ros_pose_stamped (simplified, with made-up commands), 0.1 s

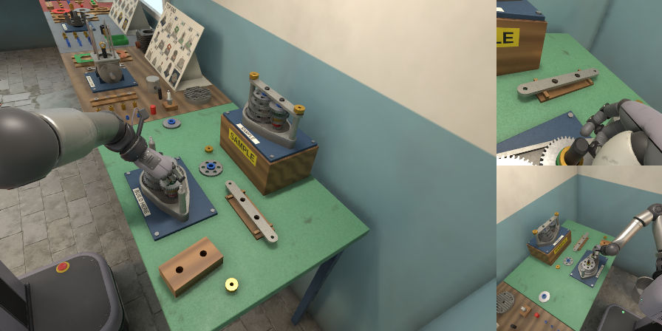R 462 -159 107, 35 26 -90, 43 -90 -9, 24, tips 13 14 91, 14 64 92, 5 37 62, -9 34 55. Base. Camera 301 -685 636, 46 59 -67, 84 -54 10
pose: {position: {x: 0.4623, y: -0.1585, z: 0.1073}, orientation: {x: -0.952, y: -0.209, z: -0.205, w: 0.091}}
gripper: {position: 0.0238}
thumb: {thumb_x: 0.0131, thumb_y: 0.0142, thumb_z: 0.0906}
index: {index_x: 0.0135, index_y: 0.0644, index_z: 0.0915}
middle: {middle_x: 0.0053, middle_y: 0.0367, middle_z: 0.0620}
ring: {ring_x: -0.0086, ring_y: 0.0338, ring_z: 0.0551}
base: {forward: 0.0000, left: 0.0000, turn_left: 0.000}

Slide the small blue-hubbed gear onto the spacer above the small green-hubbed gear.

pose: {position: {x: 0.4638, y: -0.1545, z: 0.1617}, orientation: {x: -0.949, y: -0.222, z: -0.206, w: 0.090}}
gripper: {position: 0.0235}
thumb: {thumb_x: 0.0130, thumb_y: 0.0142, thumb_z: 0.0906}
index: {index_x: 0.0135, index_y: 0.0645, index_z: 0.0914}
middle: {middle_x: 0.0053, middle_y: 0.0368, middle_z: 0.0621}
ring: {ring_x: -0.0086, ring_y: 0.0340, ring_z: 0.0544}
base: {forward: 0.0002, left: -0.0001, turn_left: 0.000}
